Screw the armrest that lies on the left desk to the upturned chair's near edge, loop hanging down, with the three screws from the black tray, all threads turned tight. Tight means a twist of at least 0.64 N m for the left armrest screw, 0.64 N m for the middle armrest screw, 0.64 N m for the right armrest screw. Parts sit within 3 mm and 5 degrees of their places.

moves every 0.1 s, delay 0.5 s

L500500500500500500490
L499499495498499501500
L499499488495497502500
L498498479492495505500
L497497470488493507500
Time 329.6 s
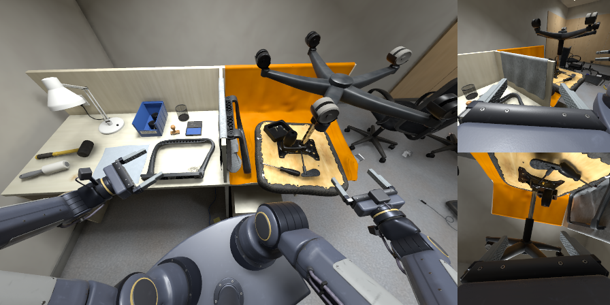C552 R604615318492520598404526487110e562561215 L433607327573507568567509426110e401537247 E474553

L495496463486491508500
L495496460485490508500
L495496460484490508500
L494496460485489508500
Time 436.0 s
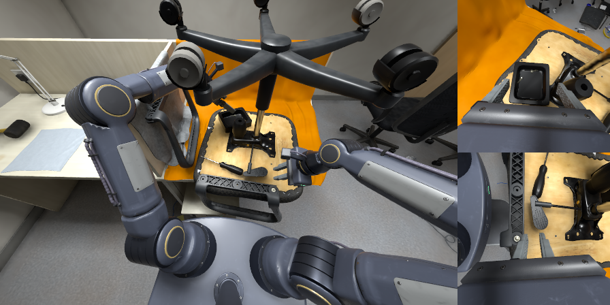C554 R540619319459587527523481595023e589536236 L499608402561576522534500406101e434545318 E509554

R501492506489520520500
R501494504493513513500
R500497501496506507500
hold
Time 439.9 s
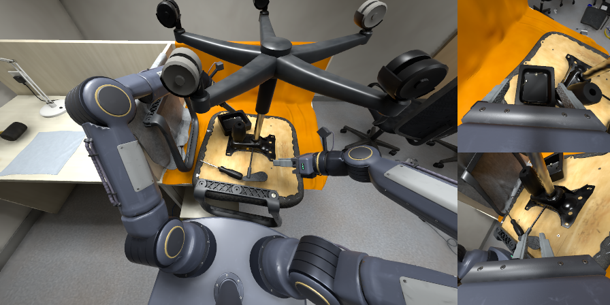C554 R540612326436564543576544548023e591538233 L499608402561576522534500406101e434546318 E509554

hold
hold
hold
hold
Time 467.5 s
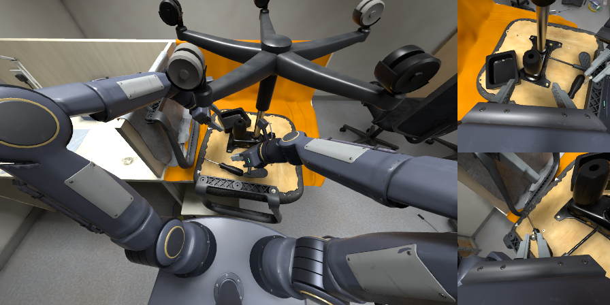C554 R503615332439572533564521574014e560526253 L490603374560579516515508402092e428535297 E509554

R501503489513463480500 L507502517501496498500
R501503489511464481500 L502501506
R502502489509463482500 L501499500
R502503488507461482500e490500503
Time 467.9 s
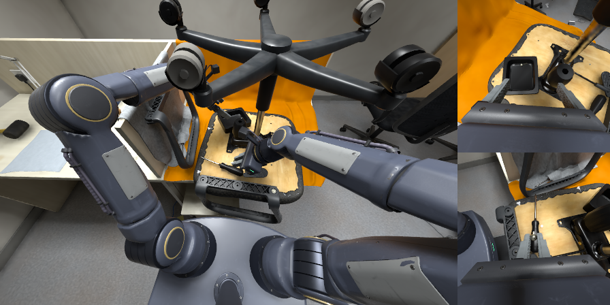C554 R503616327451583526521482596014e557525251 L496606394561577519529501404100e434542313 E509554

R502503489506461483500e489500504
R502502489505460484500e490500505
R502502489503460485500e491500506
R502502489501459486500e491501508
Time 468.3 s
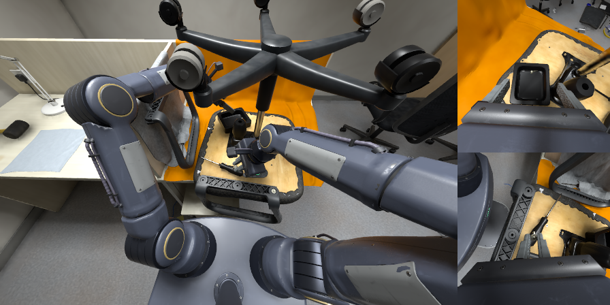C554 R504618323465592519460468586014e555525252 L498608401561576522534500406100e436544317 E509554

R502502490499461488500e491501508
R503503490498463489500e490501508
R502505492498470492500
R501508494498481495500
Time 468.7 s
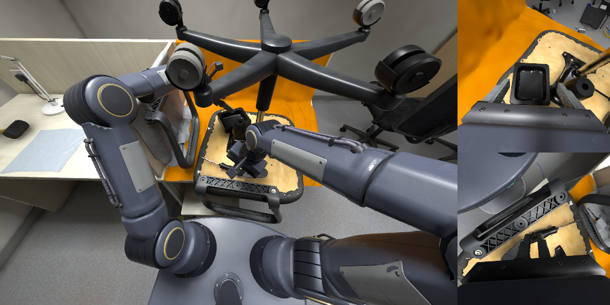C554 R505619319481598510412479543014e551525254 L498608401561576523534500406100e436544316 E509554

R501511497499490497500
R501514498
R500511498500498500500
hold
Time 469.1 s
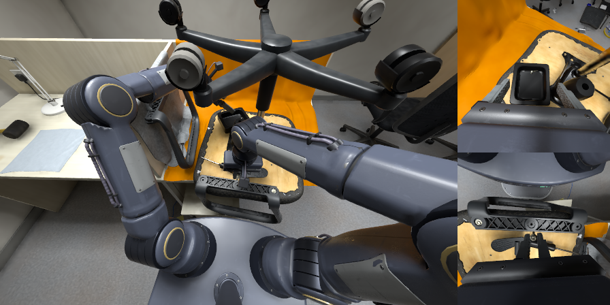C554 R506621315496600502401496488014e547525257 L498607401561576523534501406100e436544316 E509554

R500500499
hold
hold
hold
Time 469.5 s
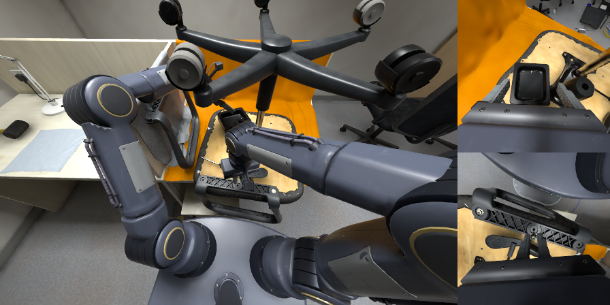C554 R506626314500600500403500474014e544526259 L498607401561576523534501406100e436544316 E509554

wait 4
R500501499
R500503500
R500504501
R501504501
R501503500
R500502499
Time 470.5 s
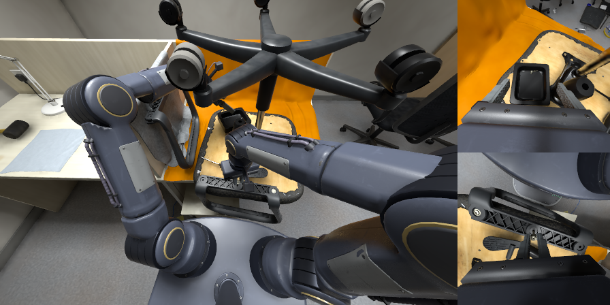C554 R506627314500600500404500474014e544526259 L498607401561576523534501406100e436544316 E509554

R500501498
R501501498
R501501498
R500501499
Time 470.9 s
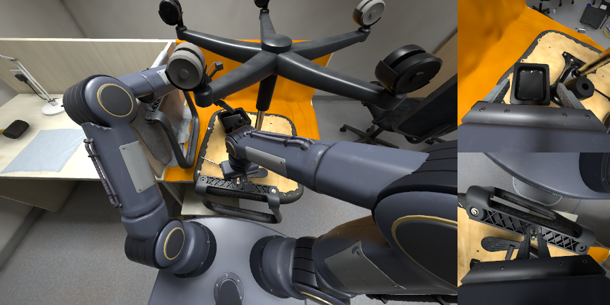C554 R506629314500600500404500474014e543526261 L498607401561576523534500406100e436544316 E509554

R500501499
R500503499
R501504499
R501504500
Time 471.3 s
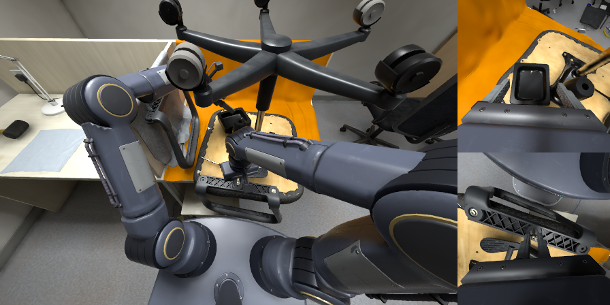C554 R506629314500600500404500474014e543526261 L498607401561576523534500406100e436544316 E509554

R501504500
R500504499e500501506
R500504499e502501507
R500504500
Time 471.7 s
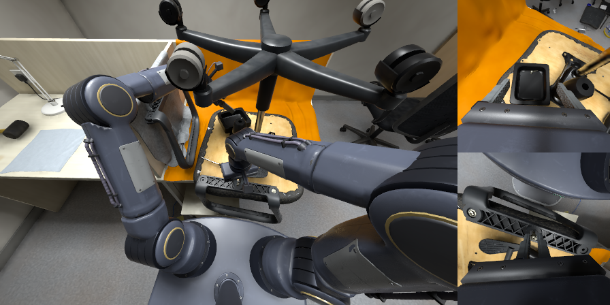C554 R506631314500600500404500474014e542526261 L498607401561576523534500406100e436544316 E509554

R501503499
R501502499
R500502499
R500502499
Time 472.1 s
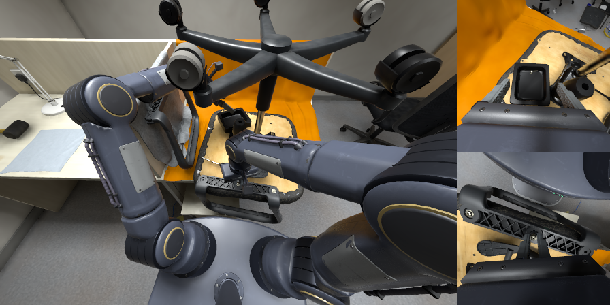C554 R506633314500600500404500474014e542526263 L498608401561576523534501406100e436544316 E509554

R500502499
hold
R500499499
hold
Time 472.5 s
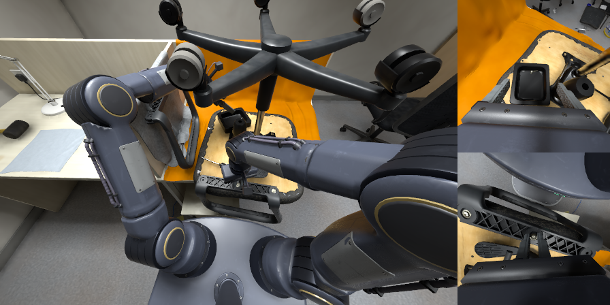C554 R506634314500600500404500474014e541527264 L498608401561576523534500406100e436544316 E509554

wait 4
R501500499500524500500
R501501499500548500500
R501501499500555500500e481501490
R501501499500556500500
R500501499500557500500e478503488
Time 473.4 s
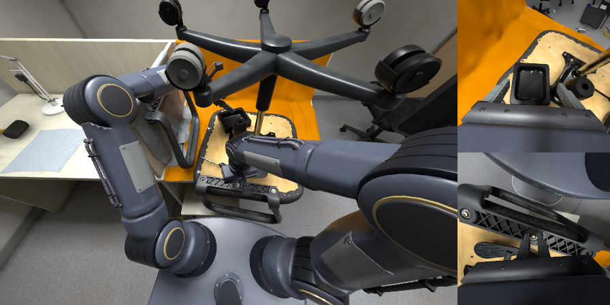C554 R506634314500600500404500474014e541527264 L498608401561576523534500406100e436544316 E509554

R500501499499558500500
R500501499499557500500e475506488
R500501499500557500500
R499501499500557499500e472508486
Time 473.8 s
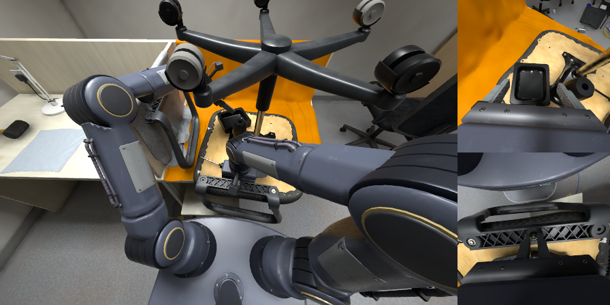C554 R506635314500600500408500539014e535527260 L498608401561576523534501406100e436544316 E509554

R499501499500556500500
R499501500500557500500
R499501500500557500500e485506495
R499501500501558500500e496501500
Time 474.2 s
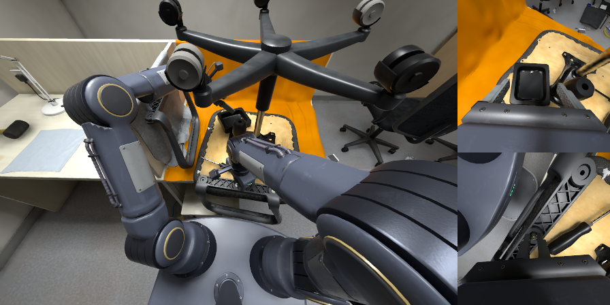C554 R506634314500600500470500595014e526529254 L498607401561576523534500406100e436544316 E509554

R499501500501557500500e499500501
R499501501500558500500e499501501
R499501501501556500500e500500502
R499501501501557500500e500499502
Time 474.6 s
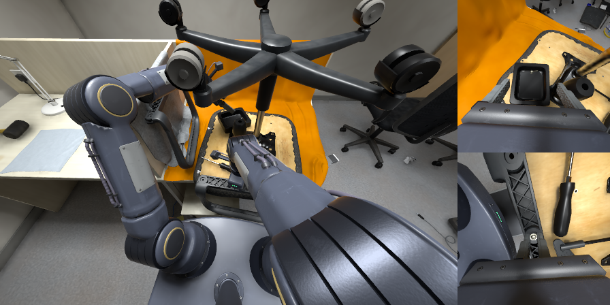C554 R506634314500600499553501585014e516532250 L498607401561576523534501406100e436544317 E509554

R500501501501557500500e499500501
R500501501501557500500e500501501
R500501501501557500500e499501501
R500501501501558500500e498501502
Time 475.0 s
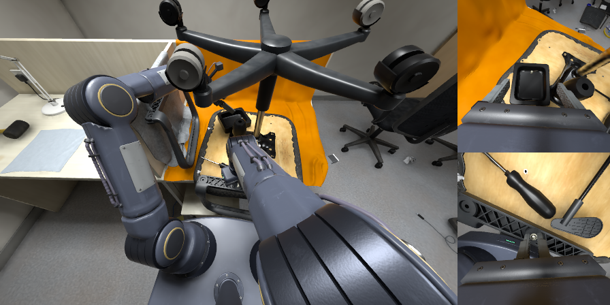C554 R506634313500600499599500516014e516532250 L498607401561576523534500406100e436544317 E509554

R501501501501556500500e500500502
R501501501500558500500e499501502
R501501501500558500500e499501502
R501501501501557500500e501500502
